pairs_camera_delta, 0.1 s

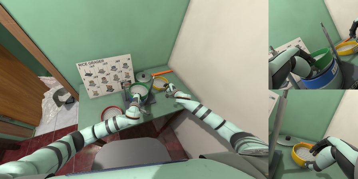R 244 -9 722, -36 16 92, 25 -93 26, 26, tips 12 20 104, 18 59 106, 3 58 105. L 42 63 647, 30 11 95, 15 98 -16, 0, tips 13 -31 104, 18 -44 105, 3 -43 104. Base. Head -5 49. Camera 671, 0 -61 -79

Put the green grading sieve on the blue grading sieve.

R: position x=+0 y=+0 z=+0 grip=+1 thumb thumb_x=+0 thumb_y=+0 thumb_z=+0 index index_x=+0 index_y=+0 index_z=+0 middle middle_x=+0 middle_y=+0 middle_z=+0 | L: position x=+1 y=+7 z=+5 rotation rx=+2.9 ry=-0.4 rz=+0.3 grip=+1 thumb thumb_x=+0 thumb_y=-13 thumb_z=-5 index index_x=-1 index_y=+8 index_z=-4 middle middle_x=+0 middle_y=+3 middle_z=-2 | base forward=+0 left=+0 turn_left=+0.0
